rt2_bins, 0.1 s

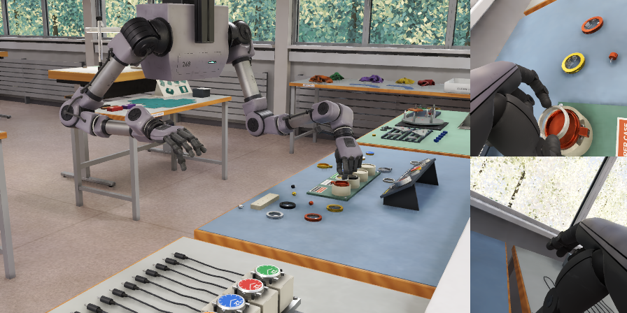R 363 -300 190, 61 13 -78, 79 -16 59, 96, tips 15 -12 123, 26 105 124, 5 106 125, -16 106 122, -40 102 103. L 549 215 62, 0 0 -100, -79 61 0, 22, tips 15 -21 108, 23 -71 110, 5 -44 66, -12 -41 60, -27 -39 54. Base. Camera 1444 -1272 563, -66 71 -24, 73 68 1

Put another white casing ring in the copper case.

0 128 128 128 128 128 128 0 128 128 128 128 128 128 128 128 128 128 128 128 128 128 128 128 128 126 128 128 128 236 128 128 128 128 128 128 128 128 128 128 128 128 128 128 128 128 128 128
